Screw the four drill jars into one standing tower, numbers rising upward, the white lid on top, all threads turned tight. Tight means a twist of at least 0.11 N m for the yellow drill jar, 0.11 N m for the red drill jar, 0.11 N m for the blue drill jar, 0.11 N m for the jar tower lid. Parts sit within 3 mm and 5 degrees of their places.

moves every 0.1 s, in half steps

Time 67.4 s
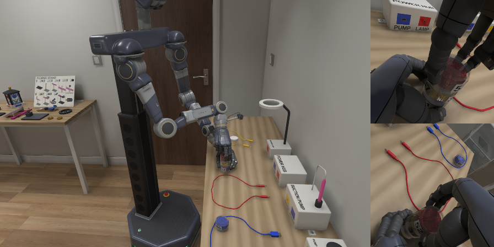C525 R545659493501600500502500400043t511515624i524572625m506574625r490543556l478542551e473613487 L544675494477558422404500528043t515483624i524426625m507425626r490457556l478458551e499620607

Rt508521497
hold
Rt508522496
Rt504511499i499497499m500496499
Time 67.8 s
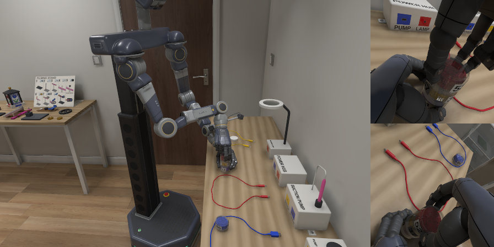C525 R545659493501600500501500400043t512515624i524572625m506574625r490543556l478542551e473613487 L545675494477558422404500528043t515483624i524426625m507425626r490457556l478458551e499620607

R497500499499498503500t499500500i500499500m500500501 Lt503469492i497518495m499517494
R497498499499496503500t499499500i500501500m500501500
R498496501499494503500t500498500i500503500m500503500
R499484503498484501500t501498500i500505500m500505500
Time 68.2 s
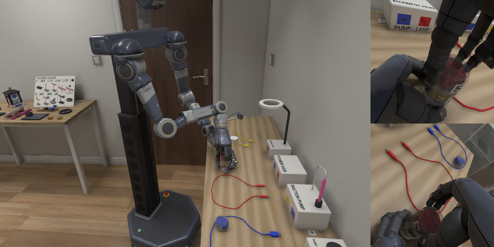C525 R545658493500600499506499400049t511511624i524575625m506577626r490543556l478542551e473613487 L545676494478558422404500528043t515484624i523426625m507425625r490457556l478458551e498620607

R499462503500472500500t502494500i500510500m500508500r500499502l500499501
R493456481501466502500t503491500i500512500m500510500r500496504l501498505
R485470448501464502500t503495500r500499505l501499504
R480488416500462500500t502499500r500499503l501498504e424520479
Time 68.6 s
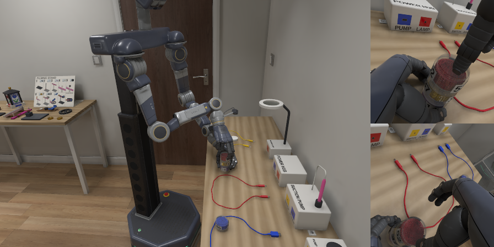C525 R544651487500600500528500404067t514504624i524586625m506586626r490540560l478540554e465616484 L545676494478558422404500527043t515484624i523426625m507425625r490457556l478458551e498620607

R476506394500458500500r500501504l500499504e408522493
R474516382500454500500r500501504l500499504e407522515
R472516378500454500500r500501503
R473516380498454501500t500501500r500500502
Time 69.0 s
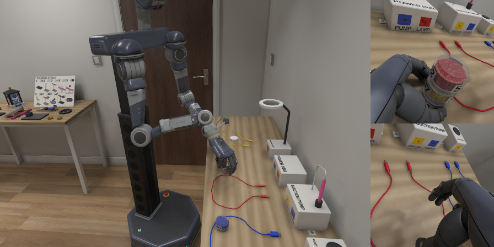C525 R539654463499600501558501418067t515505624i524587625m506587626r490542564l478539559e446620485 L545676494478558422404500527043t515484624i523426625m507425625r490457556l478458551e498620607

R473518380497454499500
R472518378499454498500r500499501
R472518378500454500500r500499501
R472516378498454501500e495480429
